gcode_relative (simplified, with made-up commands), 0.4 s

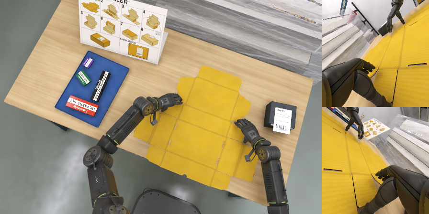R 609 -152 821, 17 17 -97, 69 69 24, 81, tips 12 -10 103, 18 89 104, 3 90 105, -11 90 102, -24 88 86. L 608 197 821, 17 -17 -97, -68 69 -24, 81, tips 12 11 103, 18 -89 104, 3 -90 105, -11 -90 102, -24 -88 86. Base. Camera 218 115 2165, 26 9 -96, 36 -93 1

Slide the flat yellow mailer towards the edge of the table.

T1 G91 G1 X-1.1 Y-2.3 Z0.2
T2 G91 G1 X-0.1 Y-3.9 Z0.1
